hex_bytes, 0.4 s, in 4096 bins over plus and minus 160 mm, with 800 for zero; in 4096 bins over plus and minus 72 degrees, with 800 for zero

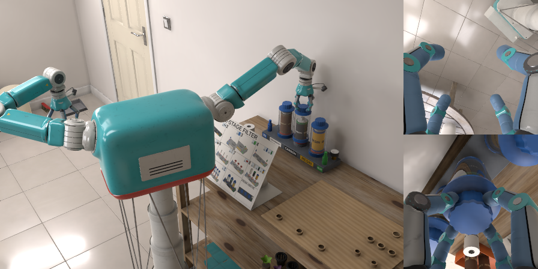R 444 1015 1895, 1 100 0, -87 1 -50, 41, tips 0 -27 122, 27 0 122, 0 27 122, -27 0 122. L -626 913 1649, 0 100 0, 96 0 29, 80, tips 0 46 123, 47 0 123, 0 -47 123, -46 0 123. Base. Camera 1259, -2 52 86, 100 5 0

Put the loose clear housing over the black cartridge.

805805826800800800CA98008008008008008008008008008008008008008008008008008005E3800800800800800800800800800800800800800800800
